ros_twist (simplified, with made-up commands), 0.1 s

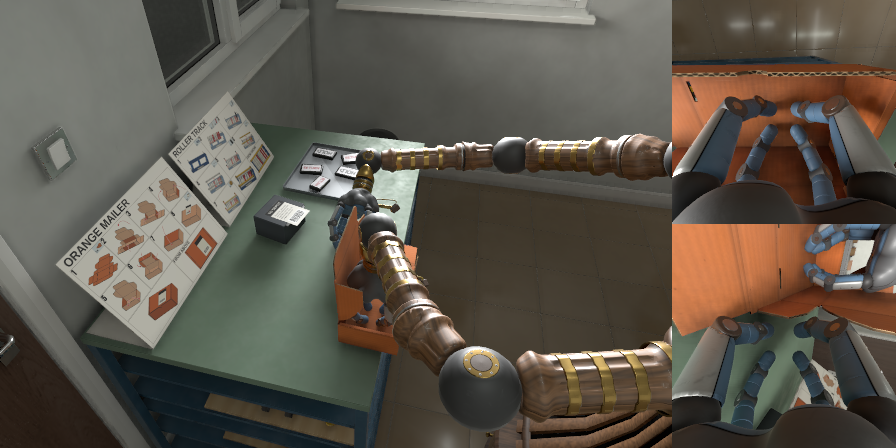R 826 -183 860, 2 88 -47, 73 31 61, 47, tips 0 -33 179, 33 0 179, 0 33 179, -33 0 179. L 713 10 841, -1 0 -100, -68 73 1, 35, tips 0 27 179, 27 0 179, 0 -27 178, -27 1 178. Base. Camera 616 713 1783, 20 -72 -67, -97 -25 -2

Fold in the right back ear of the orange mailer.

right_twist: {linear: {x: -0.002, y: 0.005, z: 0.003}, angular: {x: 0.00, y: 0.00, z: 0.00}}
right_gripper: {position: 0.047}
right_thumb: {thumb_x: 0.000, thumb_y: 0.000, thumb_z: 0.000}
right_index: {index_x: 0.000, index_y: 0.000, index_z: 0.000}
right_middle: {middle_x: 0.000, middle_y: 0.000, middle_z: 0.000}
right_ring: {ring_x: 0.000, ring_y: 0.000, ring_z: 0.000}
left_twist: {linear: {x: 0.000, y: 0.000, z: 0.000}, angular: {x: 0.00, y: 0.00, z: 0.00}}
left_gripper: {position: 0.038}
left_thumb: {thumb_x: 0.000, thumb_y: 0.000, thumb_z: 0.000}
left_index: {index_x: 0.000, index_y: 0.000, index_z: 0.000}
left_middle: {middle_x: 0.000, middle_y: 0.000, middle_z: 0.000}
left_ring: {ring_x: 0.000, ring_y: 0.000, ring_z: 0.000}
cmd_vel: {linear: {x: 0.000, y: 0.000}, angular: {z: 0.00}}
